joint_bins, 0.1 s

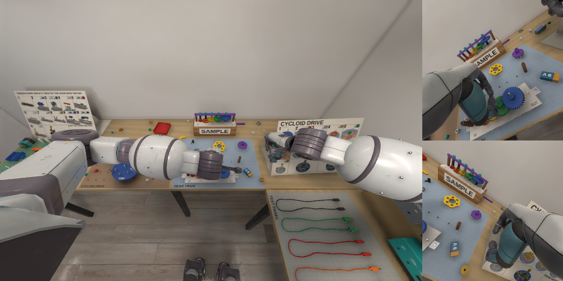R joints 72 65 -84 130 34 -65 67, 547 -206 151, 0 0 -100, 99 15 0, 10, tips 24 36 133, 26 79 135, 9 55 92. L joints 67 40 -91 132 19 -97 98, 470 48 92, 0 1 -100, -99 -15 0, 0, tips 24 -44 133, 27 -71 135, 8 -55 79. Torso joints 555. Base. Head 9 50. Camera 123 12 711, 64 10 -76, 15 -99 0

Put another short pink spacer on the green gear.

128 128 128 128 128 128 128 22 128 128 128 128 128 128 128 128 128 128 128 128 128 128 128 128 0 128 128 128 128 128 128 128 128 128 128 128 128 128 128 128
